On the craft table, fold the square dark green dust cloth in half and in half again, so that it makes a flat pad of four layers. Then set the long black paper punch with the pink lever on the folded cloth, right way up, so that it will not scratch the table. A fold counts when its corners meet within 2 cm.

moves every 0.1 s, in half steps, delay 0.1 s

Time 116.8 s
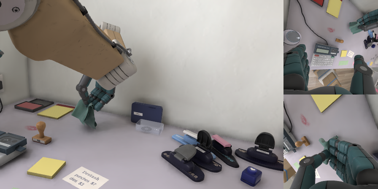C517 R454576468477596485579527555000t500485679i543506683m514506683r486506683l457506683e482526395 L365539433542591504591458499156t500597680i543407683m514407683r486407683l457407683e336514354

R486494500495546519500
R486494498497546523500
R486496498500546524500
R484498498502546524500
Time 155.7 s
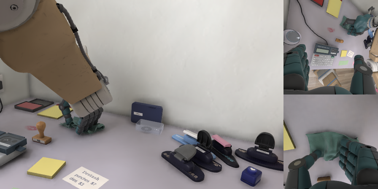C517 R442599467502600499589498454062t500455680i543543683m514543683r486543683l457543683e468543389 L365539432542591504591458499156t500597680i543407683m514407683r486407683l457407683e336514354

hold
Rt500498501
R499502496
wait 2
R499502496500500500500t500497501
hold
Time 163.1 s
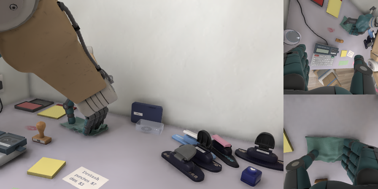C517 R446599468500600500589500455082t500445681i543552683m514552683r486552683l457552683e471542389 L365539432542591504591458499156t500597680i543407683m514407683r486407683l457407683e336514354

hold
hold
Rt500505500i500494500m500494500r500494500l500494500
Rt500511500i500489500m500489500r500489500l500489500
Rt500512500i500488500m500488500r500488500l500488500
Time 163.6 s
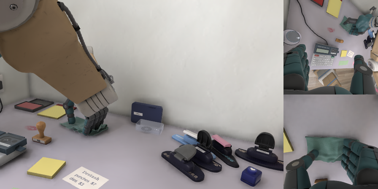C517 R446599468500600501589500455075t500447681i543548683m514548683r486548683l457548683e471542389 L365539432542591504591458499156t500597680i543407683m514407683r486407683l457407683e336514354

R499504494500500500500t500512500i500488500m500488500r500488500l500488500
R501504494t500512500i500488500m500488500r500488500l500488500
Rt500512500i500488500m500488500r500488500l500488500
R501504496t500512500i500488500m500488500r500488500l500488500
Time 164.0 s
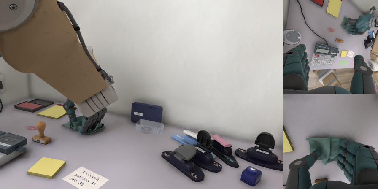C517 R446599468500600501589500455050t500458681i543533683m514533683r486533683l457533683e472542388 L365539432542591504591458499156t500597680i543407683m514407683r486407683l457407683e336514354

Rt500513500i500490500m500490500r500490500l500490500
Rt500512500i500495500m500495500r500495500l500495500
R501502494t500505499
Rt500516495i500493498m500493498r500493498l500493498
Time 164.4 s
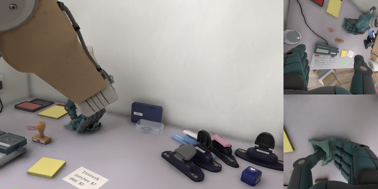C517 R446599469500600501589501455030t500469681i543525683m514525683r486525683l457525683e472542388 L365539432542591504591458499156t500597680i543407683m514407683r486407683l457407683e336514354

R501504494t500524491i500488497m500488497r500488497l500488497
Rt500523491i500488497m500488497r500488497l500488497
Rt500515494
R499500496t500504500i500497500m500497500r500497500l500497500
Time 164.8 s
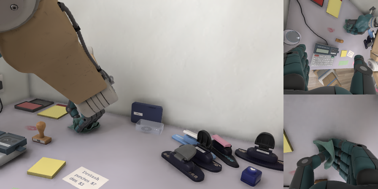C517 R446600468500600500589500455000t500489673i543513680m514513680r486513680l457513680e471543388 L365539432542591504591458499156t500597680i543407683m514407683r486407683l457407683e336514354

R499500496t500496503i500500501m500500501r500500501l500500501
R499502496t500493505i500501502m500501502r500501502l500501502
Rt500492504
Ri500502502m500502502r500502502
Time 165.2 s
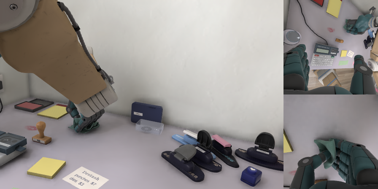C517 R446600468500600501589500455003t500485677i543513682m514513682r486513682l457513682e471542388 L365539432542591504591458499156t500597680i543407683m514407683r486407683l457407683e336514354

Rt500495502
Rt500496502l500502501
Rt500496502
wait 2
Rt500496501
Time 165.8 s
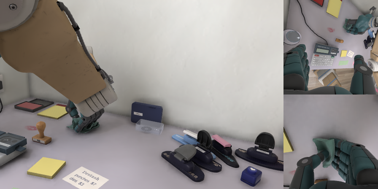C517 R446599468500600501589500455008t500480679i543514682m514514682r486514682l457514682e471542389 L365539432542591504591458499156t500597680i543407683m514407683r486407683l457407683e336514354

R501504496t500503499i500499500m500499500r500499500l500499500
Rt500512496i500495499m500495499r500495499l500495499
R501502496t500521490i500491497m500491497r500491497l500491497
Rt500522490i500490497m500490497r500490497l500490497
Ri500492497m500492497r500492497l500492497
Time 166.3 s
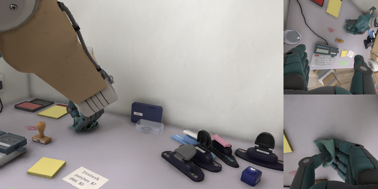C517 R446600468500600500589500455000t500488676i543510681m514510681r486510681l457510681e471542389 L366539433542591504591458499156t500597680i543407683m514407683r486407683l457407683e337514354

Ri500492497m500492497r500492497l500492497
Rt500517492m500492497r500492497
hold
Ri500492497
R497502494l500492497
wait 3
Rm500492497r500492497
hold
hold
R497484496501500504500t500518491
